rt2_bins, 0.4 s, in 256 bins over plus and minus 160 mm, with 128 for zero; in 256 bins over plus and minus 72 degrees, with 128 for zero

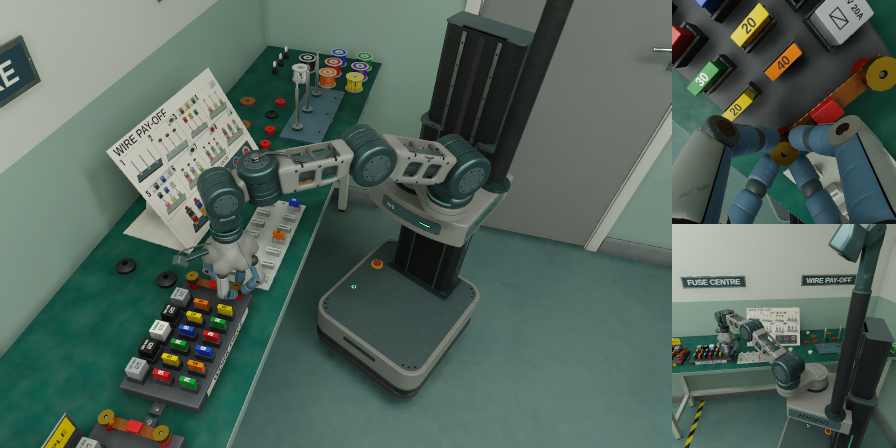R 650 -95 66, 0 0 -100, -89 -46 0, 20, tips 0 -19 156, 20 0 157, 0 20 157, -19 0 156. Base. Camera 1018 438 869, -57 -43 -70, -64 77 5

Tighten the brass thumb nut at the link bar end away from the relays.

0 128 128 133 128 128 184 212 128 121 130 138 128 131 128 138 131 119 128 131 128 128 128
